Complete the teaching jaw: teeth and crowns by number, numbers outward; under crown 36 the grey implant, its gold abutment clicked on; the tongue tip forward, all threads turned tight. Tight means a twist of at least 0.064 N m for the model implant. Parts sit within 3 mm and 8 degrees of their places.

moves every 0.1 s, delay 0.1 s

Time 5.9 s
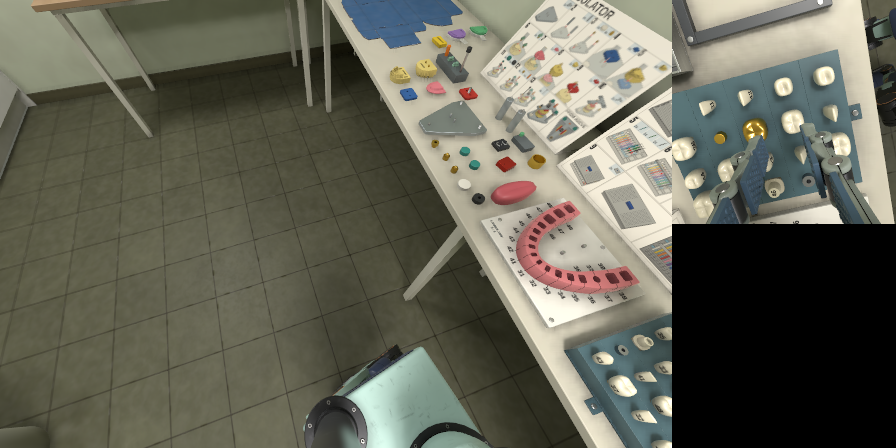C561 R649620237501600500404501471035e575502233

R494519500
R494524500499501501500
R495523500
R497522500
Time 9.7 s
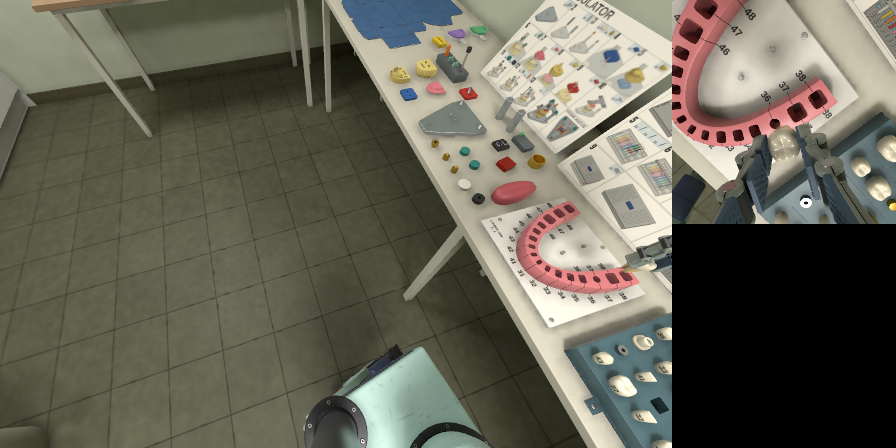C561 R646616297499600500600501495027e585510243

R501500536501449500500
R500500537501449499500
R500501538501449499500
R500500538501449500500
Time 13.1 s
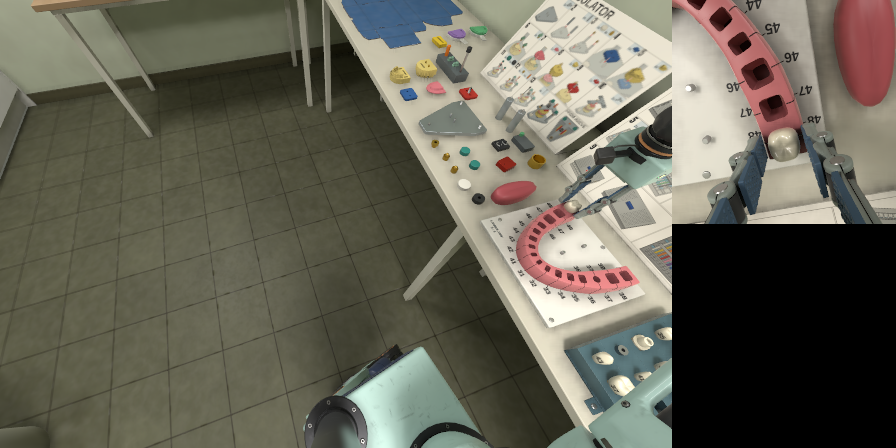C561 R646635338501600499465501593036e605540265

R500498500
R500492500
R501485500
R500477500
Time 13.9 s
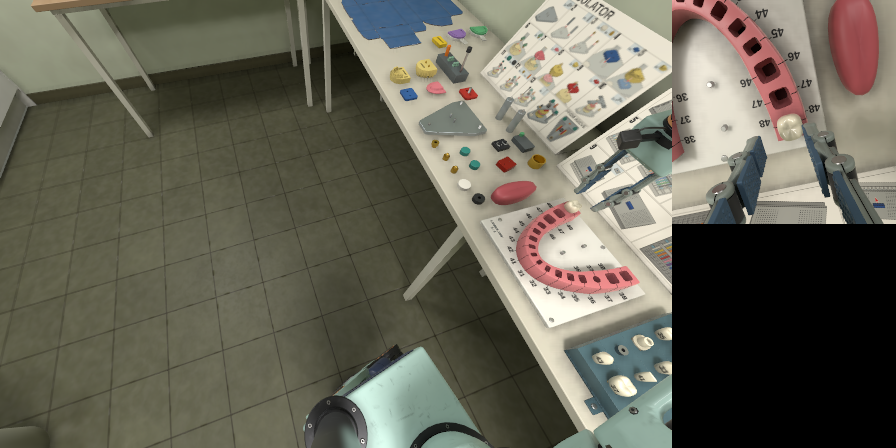C561 R647624335501600500470501595040e603536263

R512496448500529501500
R514498442500533501500
R515499441500534500500
R515499441499533500500
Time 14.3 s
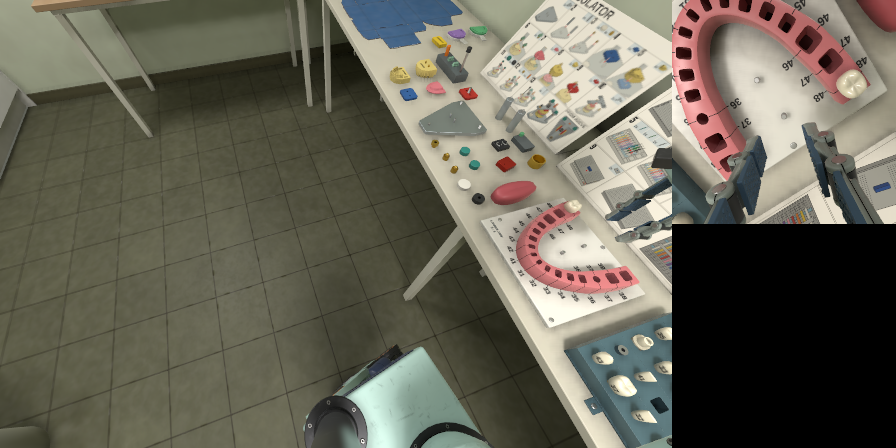C561 R653623313500600500513500599040e602524250

R514499441499533501500
R514500441499534501500
R515500442500534500500
R515501441500533500500
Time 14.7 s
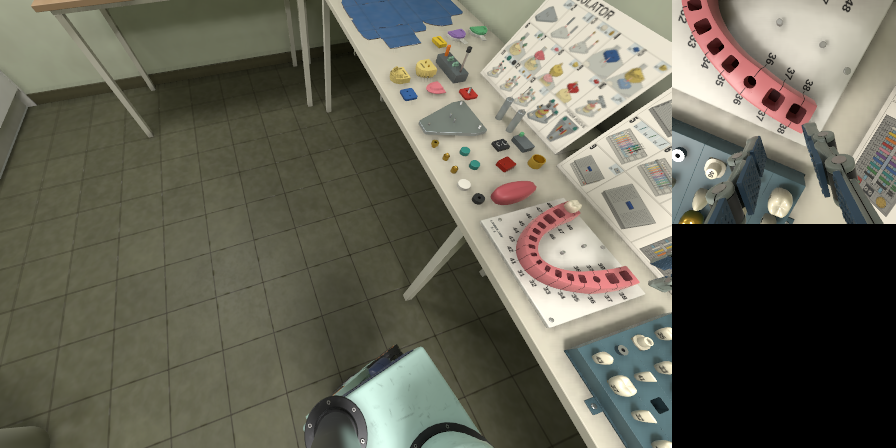C561 R659622288500600500560500580039e598516238

R515504441499533500500
R514507444499532500500
R512510451499528500500
R509513465499520500500
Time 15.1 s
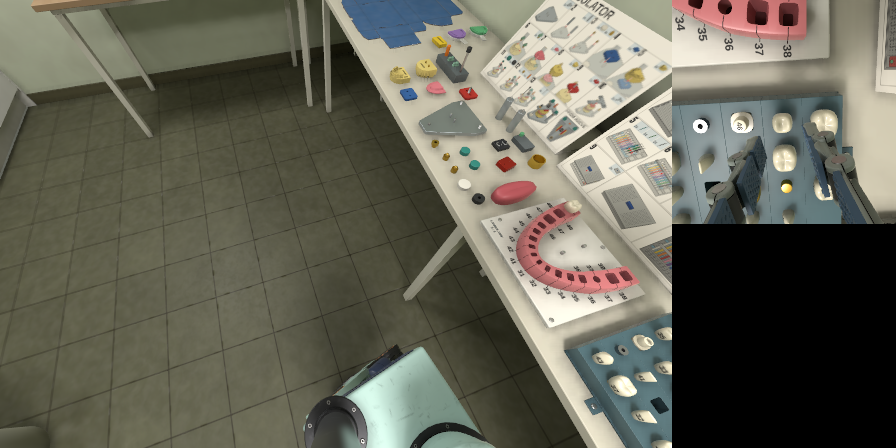C561 R665625263500600500590500543040e596512230

R505513480499512500500
R502508492
hold
hold
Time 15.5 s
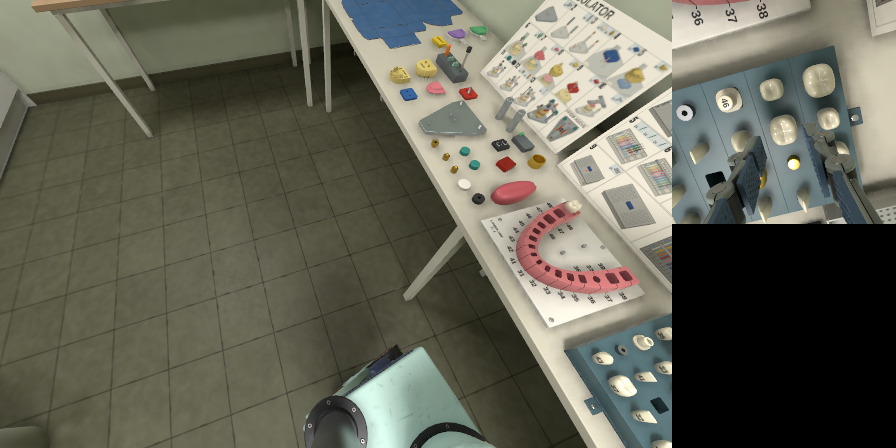C561 R667629255500600499596500528040e597513228

R500500500
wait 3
R500500499
hold
hold
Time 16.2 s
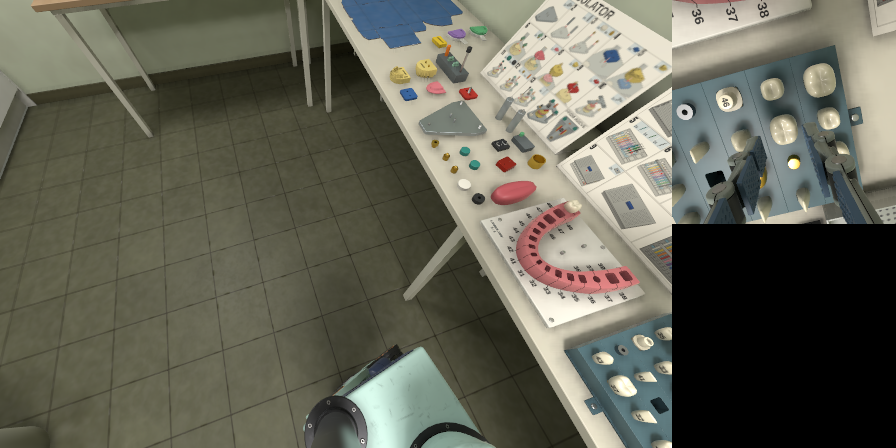C561 R667629255500600499596500529040e597513228

hold
R500511501
R501521501
R501523501
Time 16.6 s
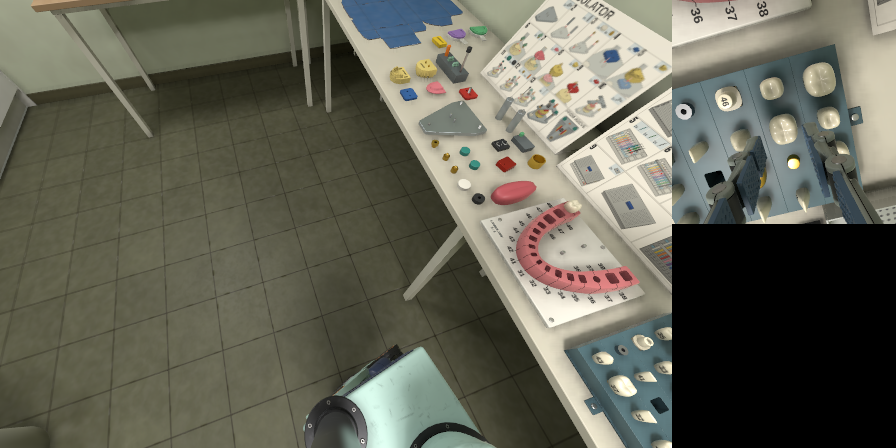C561 R667630255500600499596500529040e598513228

R500516500
R500509500
R500505500500500500485
hold
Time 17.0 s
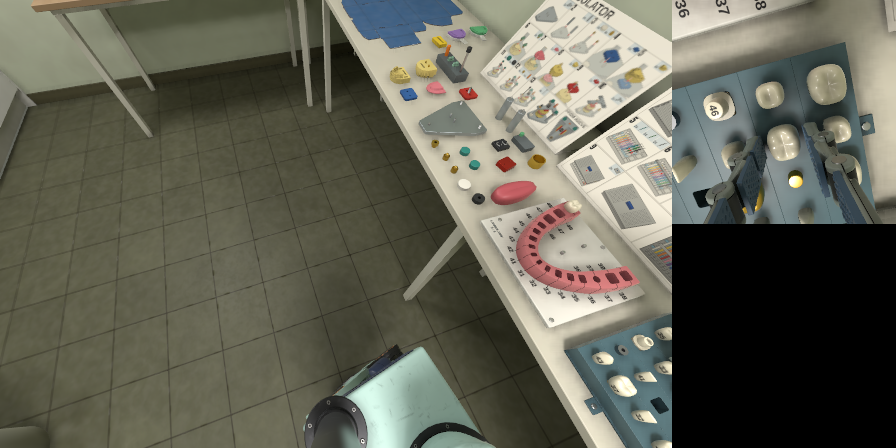C561 R667638255500600499596500529040e601516229

hold
hold
hold
hold
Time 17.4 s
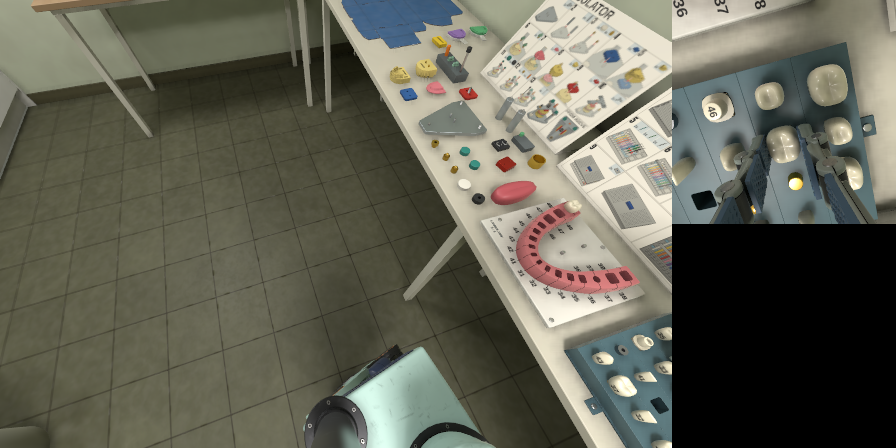C561 R667638255500600499596500529029e601516229

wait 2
R500491500
R500480500
R500467500
R500461501500501500500
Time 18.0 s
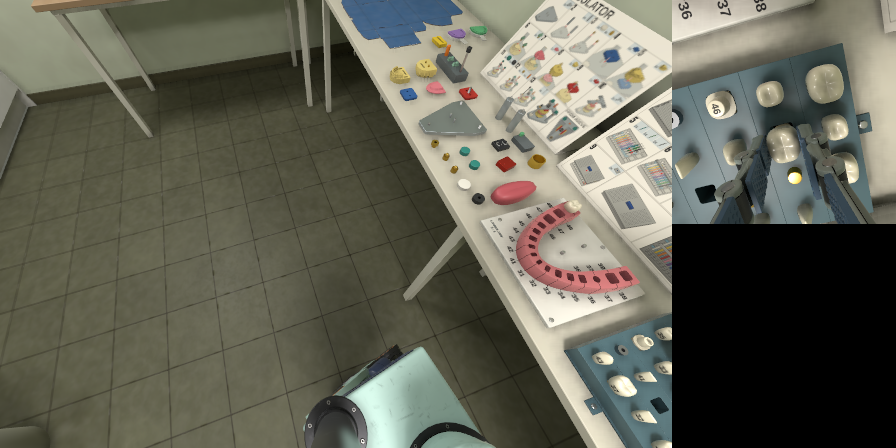C561 R667634255500600499596500529029e600515228

R497461507500504500500
R494468517500508501500
R489479533500516501500
R484489547500523500500
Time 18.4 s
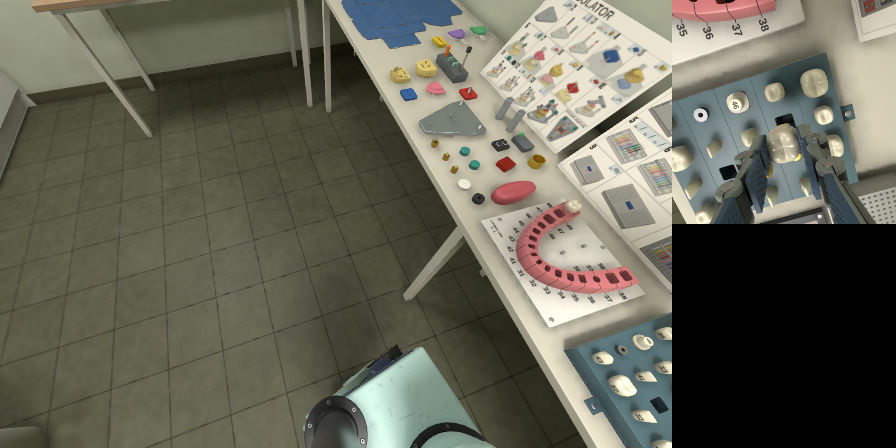C561 R666618259500600499597500523029e593510228

R480496555500527500500
R480499556500529500500
R481501556501529500500
R480501557501529500500
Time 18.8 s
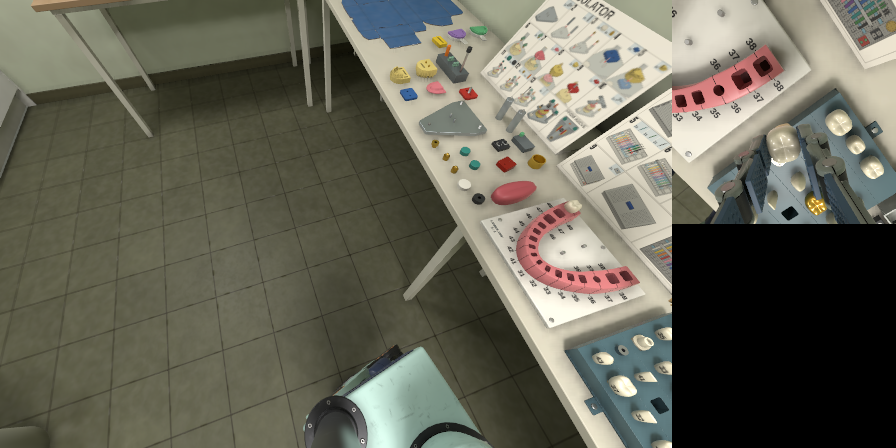C561 R658615281500600499599500484029e590511238

R479501557501529500500
R480501556500529500500
R480501556500529500500
R480502557500529500500
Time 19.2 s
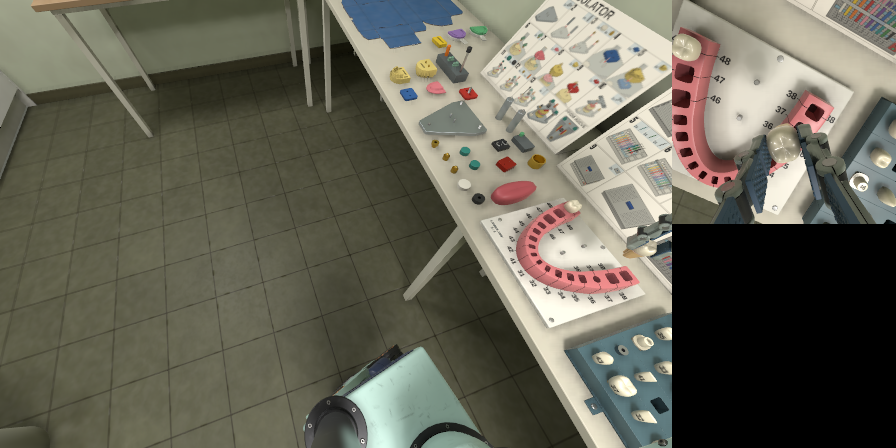C561 R650616305500600499583500445029e588515251

R481505555501528499500
R483508551501526499500
R486510538501519500500
R492510523501512500500
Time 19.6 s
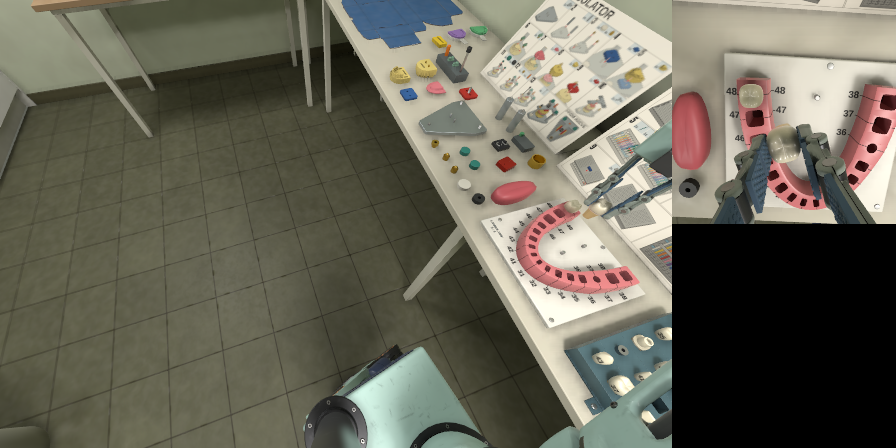C561 R641618329500600499554499416029e586523266

R497506510501506500500
R499502503
hold
hold
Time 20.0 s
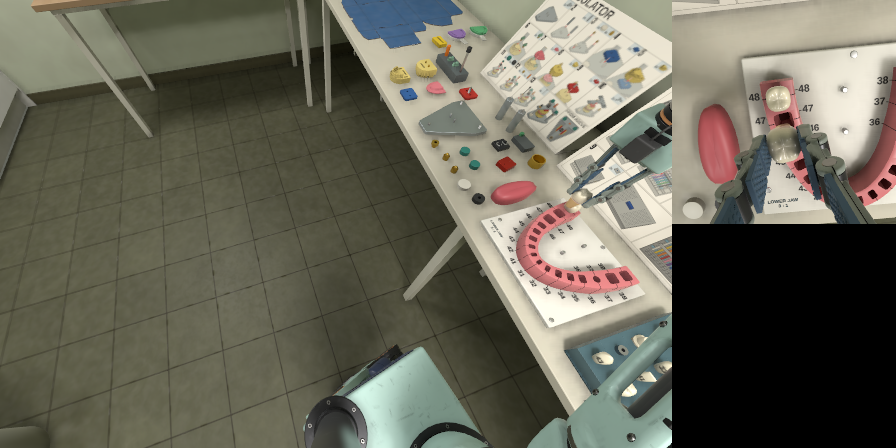C561 R639621335500600499544499410029e586526270

R500511499
R500522499
R500527499
R500524499
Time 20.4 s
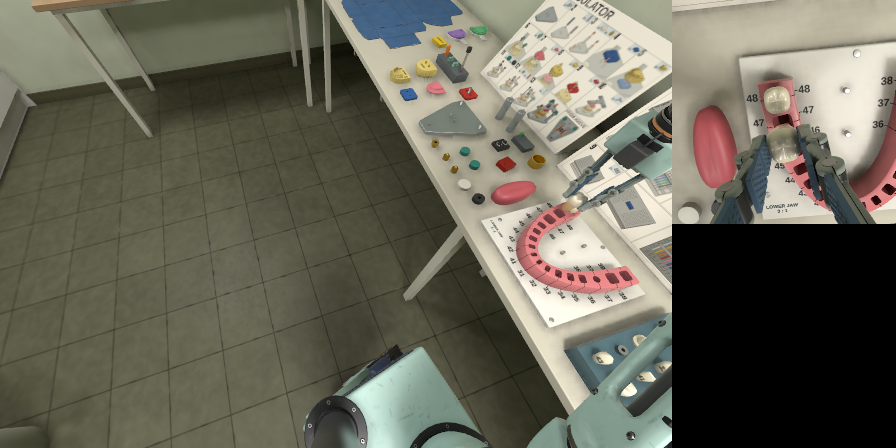C561 R639625335500600499544500410029e586527270

R500519500500500500500
R500515500
R500510500
R500505500
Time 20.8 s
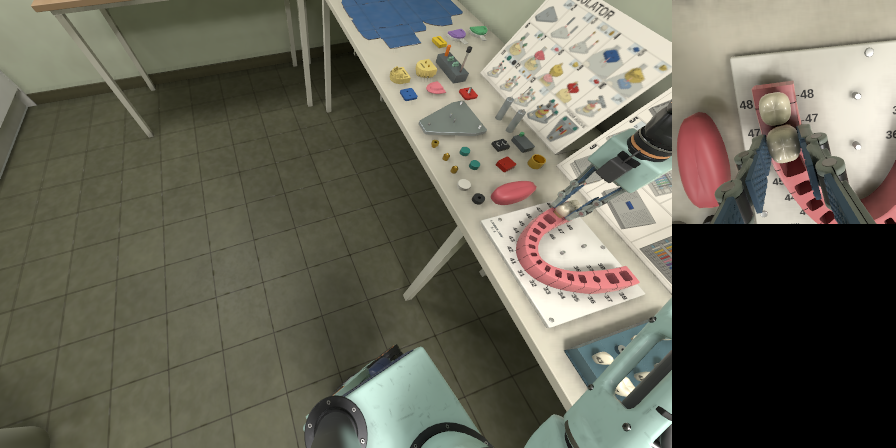C561 R639634335500600499544499410029e588530272

hold
hold
R500501500500500500510
R500501500500500500508
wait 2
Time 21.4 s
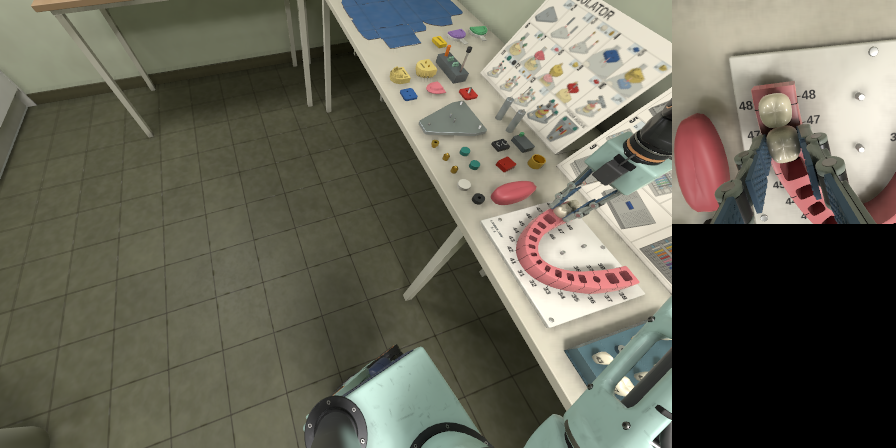C561 R639635335500600500544500410029e588531272

hold
R500500500
R500499500
R500493500
R500486500
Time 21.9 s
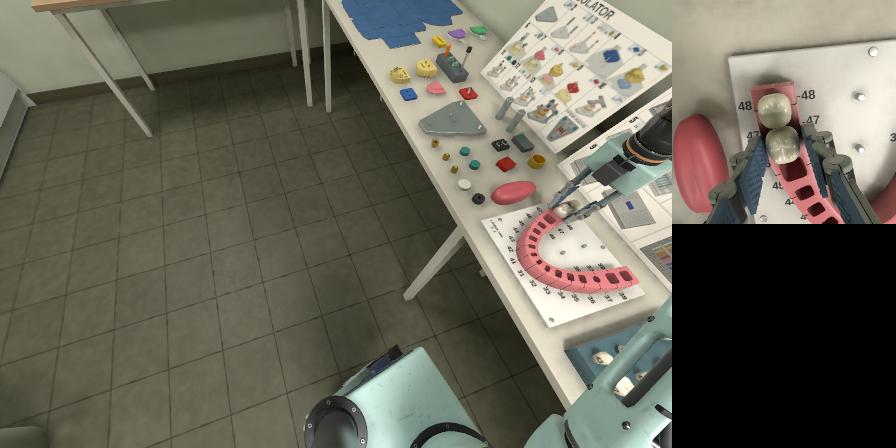C561 R639636335500600499544500410037e588531272

R500478500
R500474499500499500491
R502478492500496500500
R504485482500490500500
